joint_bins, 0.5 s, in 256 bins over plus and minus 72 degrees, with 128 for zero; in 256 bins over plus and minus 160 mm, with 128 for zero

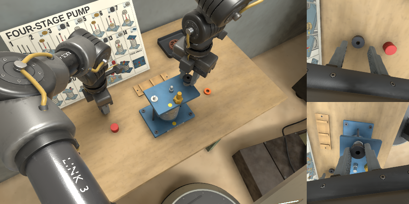R joints 113 4 -120 105 -57 15 -101, 480 -58 193, 1 0 -100, -94 -34 0, 28. L joints 93 14 -126 73 -57 12 62, 601 190 52, 0 0 -100, -100 0 0, 44. Torso joints 788. Camera 200 243 739, 41 -27 -87, -50 -87 3

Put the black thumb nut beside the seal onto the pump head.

127 127 127 127 128 127 128 41 128 128 128 128 128 128 128 101 128
